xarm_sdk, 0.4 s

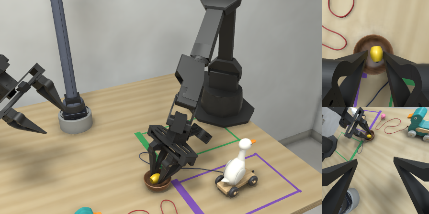R 244 -60 186, 27 63 -72, 67 -66 -33, 66. L 323 163 21, 10 -37 -93, -96 -26 0, 28. Camera 916 -28 594, -81 27 -52, 32 95 0
right.set_servo_cartesian([244.4, -60.3, 186.4, -155.4, -37.2, 29.9])
right.set_gripper_position(850)
left.set_servo_cartesian([322.7, 163.4, 21.2, 179.9, -22.2, -74.6])
left.set_gripper_position(361)

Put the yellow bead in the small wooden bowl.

right.set_servo_cartesian([244.6, -60.3, 186.4, -155.5, -37.4, 29.9])
left.set_servo_cartesian([313.5, 173.1, 82.0, 179.8, -22.1, -74.7])
left.set_gripper_position(477)
